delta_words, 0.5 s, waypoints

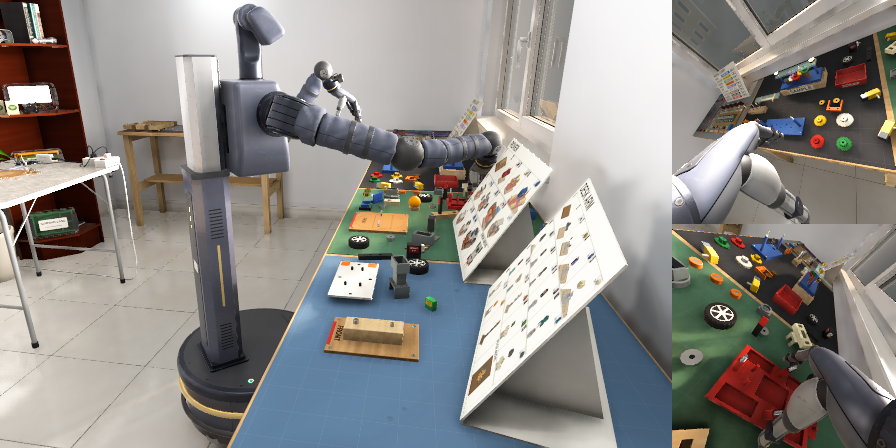R 463 421 1481, 0 100 0, 17 1 99, 96, tips 15 -12 123, 24 105 124, 6 106 125, -10 40 66, -21 39 60. L 47 220 1923, 0 100 0, -87 0 -50, 96, tips 15 12 123, 21 -106 124, 4 -106 125, -13 -107 122, -28 -104 102. Base. Camera 1216, 0 33 94, 100 0 0

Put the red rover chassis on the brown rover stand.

R left 1 down 22 near 1 tipaway 0t500500500i500500500r500500500l500500500 L right 0 B500500500
